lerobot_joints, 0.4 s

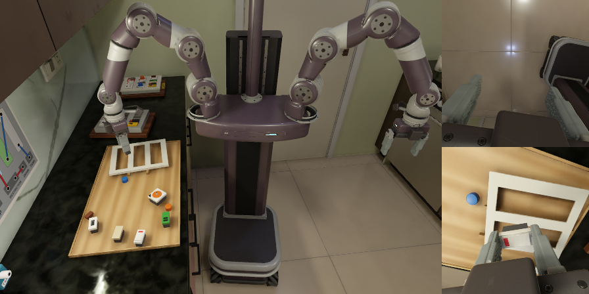R joints 73 12 33 107 1 28 -22, 155 -498 114, 1 1 -100, -79 -61 -1, 44. L joints 70 13 33 99 0 36 -70, 180 526 138, 0 0 -100, 0 -100 0, 94. Torso joints 758. Base. Camera 1007 -50 770, -79 -6 -61, -6 100 -2
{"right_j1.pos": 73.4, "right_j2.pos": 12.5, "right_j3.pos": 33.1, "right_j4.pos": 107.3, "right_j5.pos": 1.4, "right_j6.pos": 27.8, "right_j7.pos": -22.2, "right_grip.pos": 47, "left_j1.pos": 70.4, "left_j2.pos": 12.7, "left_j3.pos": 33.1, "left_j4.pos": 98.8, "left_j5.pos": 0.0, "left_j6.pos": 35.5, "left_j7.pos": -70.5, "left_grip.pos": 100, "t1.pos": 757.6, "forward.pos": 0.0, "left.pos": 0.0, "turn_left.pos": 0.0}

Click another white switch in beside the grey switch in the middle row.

{"right_j1.pos": 89.5, "right_j2.pos": 16.1, "right_j3.pos": 31.5, "right_j4.pos": 102.7, "right_j5.pos": -0.1, "right_j6.pos": 30.2, "right_j7.pos": 2.9, "right_grip.pos": 36, "left_j1.pos": 70.4, "left_j2.pos": 12.6, "left_j3.pos": 33.1, "left_j4.pos": 98.9, "left_j5.pos": 0.0, "left_j6.pos": 35.5, "left_j7.pos": -70.4, "left_grip.pos": 100, "t1.pos": 757.6, "forward.pos": -0.2, "left.pos": 0.0, "turn_left.pos": 0.0}
